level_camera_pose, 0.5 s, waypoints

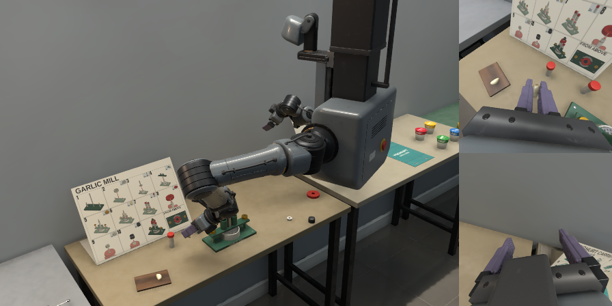R 159 779 1989, -34 58 74, 52 -54 66, 94. L -194 979 1407, -73 65 23, 41 14 90, 15. Base. Camera 1919, -2 43 90, 100 4 0
R540695747466558574552446566094 L452745602427565523541514590015 B500500500

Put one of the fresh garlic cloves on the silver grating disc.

L462740612440547565578517560013
